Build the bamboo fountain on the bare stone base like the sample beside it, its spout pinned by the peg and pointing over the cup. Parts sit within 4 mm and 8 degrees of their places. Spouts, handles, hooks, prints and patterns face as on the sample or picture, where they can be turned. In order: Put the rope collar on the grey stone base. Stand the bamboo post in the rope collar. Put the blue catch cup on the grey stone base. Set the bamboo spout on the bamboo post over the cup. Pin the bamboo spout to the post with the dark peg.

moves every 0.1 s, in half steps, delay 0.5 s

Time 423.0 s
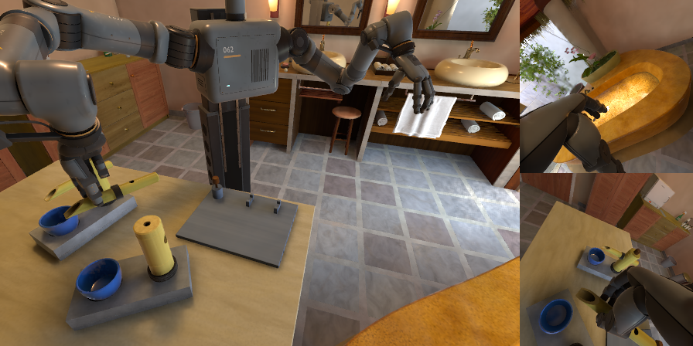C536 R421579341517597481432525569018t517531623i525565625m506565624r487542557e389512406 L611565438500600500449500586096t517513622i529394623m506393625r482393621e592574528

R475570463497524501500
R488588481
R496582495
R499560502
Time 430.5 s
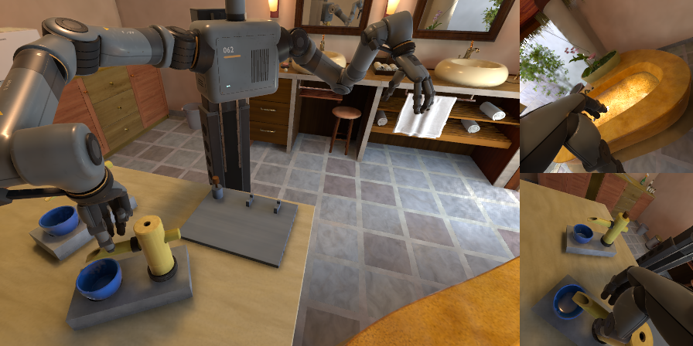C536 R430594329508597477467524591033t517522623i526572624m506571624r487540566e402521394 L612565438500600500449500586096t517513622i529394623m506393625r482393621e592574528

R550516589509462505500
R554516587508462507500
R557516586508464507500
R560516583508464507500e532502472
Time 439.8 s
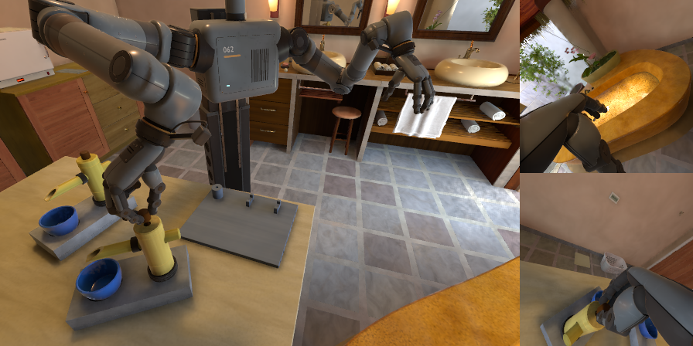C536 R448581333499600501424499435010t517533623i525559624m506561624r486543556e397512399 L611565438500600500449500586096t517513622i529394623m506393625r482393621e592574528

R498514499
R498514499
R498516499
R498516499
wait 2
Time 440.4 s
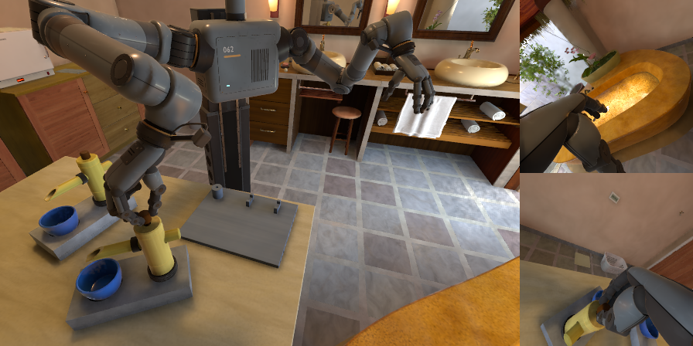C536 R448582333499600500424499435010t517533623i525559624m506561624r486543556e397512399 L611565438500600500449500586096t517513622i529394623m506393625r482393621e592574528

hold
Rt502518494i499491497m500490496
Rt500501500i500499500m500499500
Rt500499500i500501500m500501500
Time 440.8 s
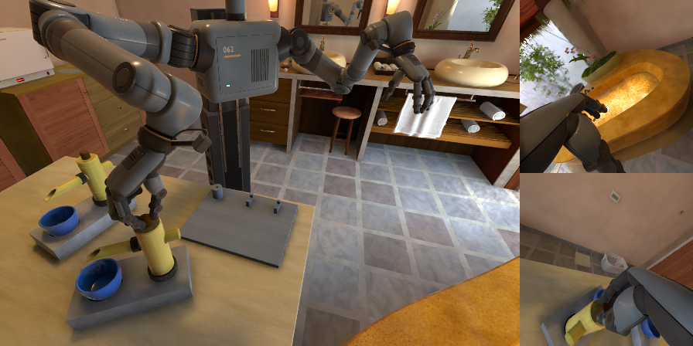C536 R448585332499600501424500435010t517533623i525559624m506561624r486543556e397513399 L612565438500600500449500586096t517513622i529394623m506393625r482393621e592574528

Rt500499500i500501500m500502500
Rt500499500i500502500m500502500
hold
Rt500495500i501506500m500505500r500499502
Rt500491500i501508500m500508500r500499505
R500498500t500493500m500506500r500497506
Rt500497500r500498506
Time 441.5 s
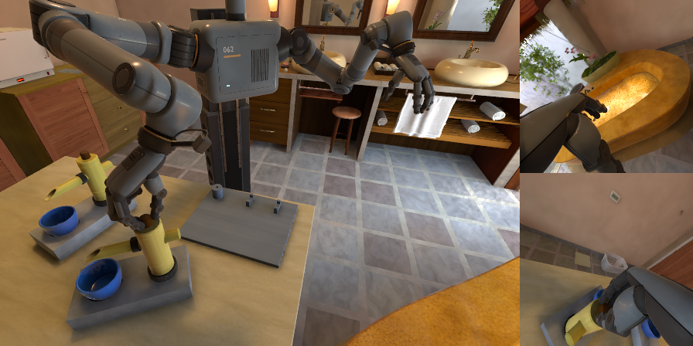C536 R448585332499600501424500435015t517531624i525561625m506563625r486543556e397513399 L612565438500600500449500586096t517513622i529394623m506393625r482393621e592574528

Rr500499505
Rr500500504
hold
hold
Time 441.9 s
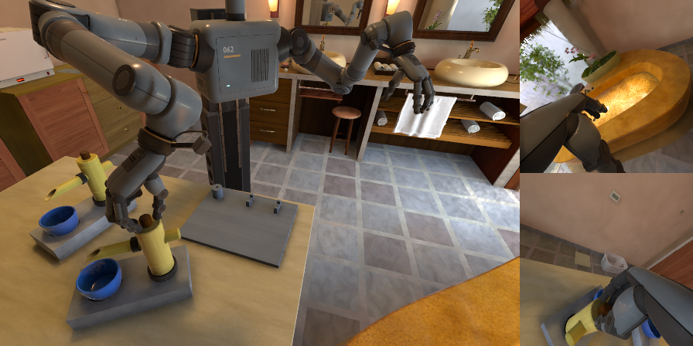C536 R447585332499600501424500435027t517524624i525568625m506569625r487542560e397513399 L611565438500600500449500586096t517513622i529394623m506393625r482393621e592574528

R500486500
R502470501t500498500i500502500m500502500
R501450505t500492500i501508500m500508500
R505436512t500487500i501513500m500513500
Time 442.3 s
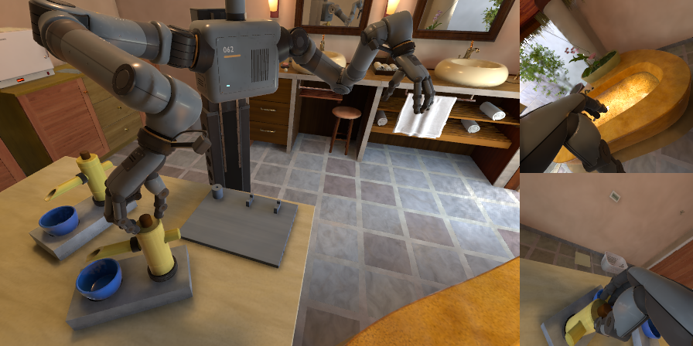C536 R448585332499600501424500435031t517523624i526570625m506570625r487540566e397513399 L611565438500600500449500586096t517513622i529394623m506393625r482393621e592574528

R515432530t500488500i501512500m500512500
R527438546t500492500
R529452554e500482507
R529466554e504482505
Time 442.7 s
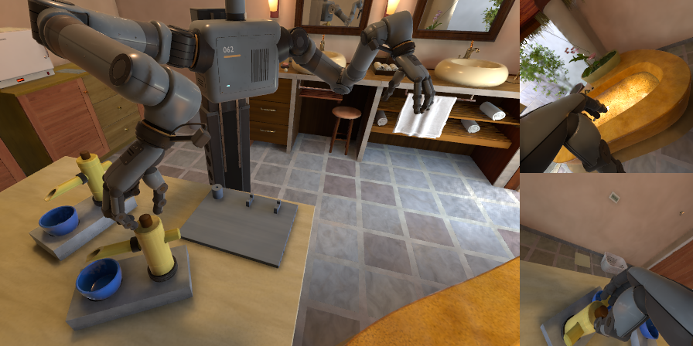C536 R448581332499600501424500435032t517522624i526571625m506572625r487540566e397512399 L611565438500600500449500586096t517513622i529394623m506393625r482393621e592574528

R523478541
R516486528
R508494514
hold
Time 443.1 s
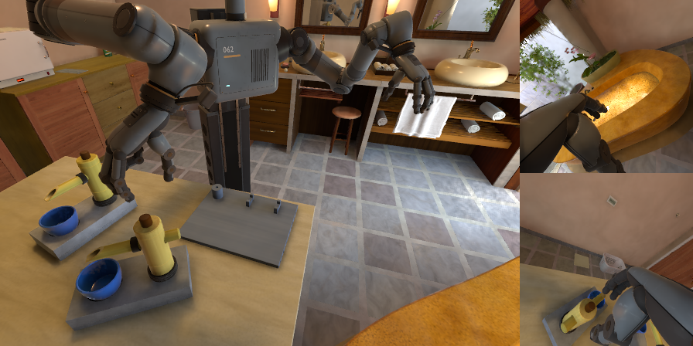C536 R452567340499600500424500435058t517510624i527584625m506584625r487540566e395509402 L611565438500600500449500586096t517513622i529394623m506393625r482393621e592574528

hold
hold
hold
hold
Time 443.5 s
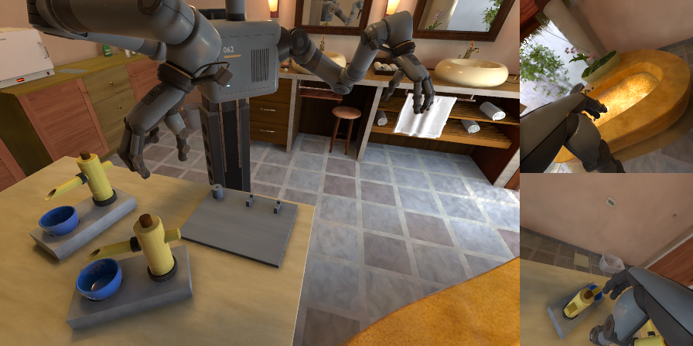C536 R456562348499600500424499435059t517509624i527585625m506585625r487540566e396507402 L612565438500600500449500586096t517513622i529394623m506393625r482393621e592574528

hold
hold
hold
hold
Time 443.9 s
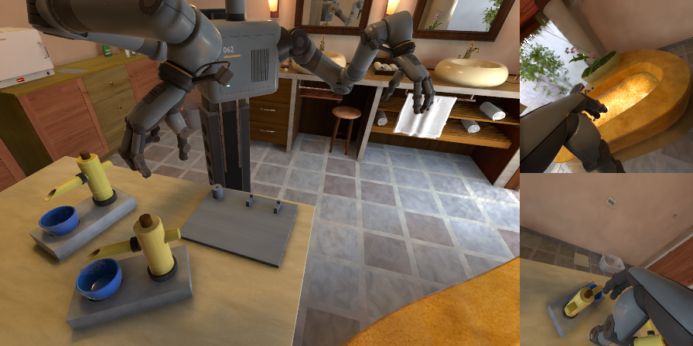C536 R456563348499600501424500435059t517509624i527585625m506585625r487540566e396506402 L611565438500600500449500586096t517513622i529394623m506393625r482393621e592574528

hold
hold
hold
hold
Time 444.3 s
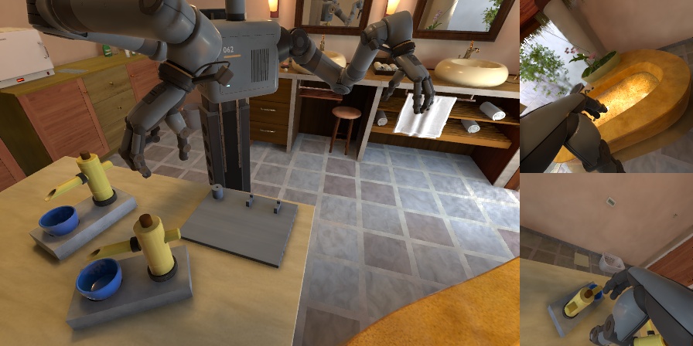C536 R456563348499600501424500435059t517509624i527585625m506585625r487540566e396506402 L611565438500600500449500586096t517513622i529394623m506393625r482393621e592574528

done
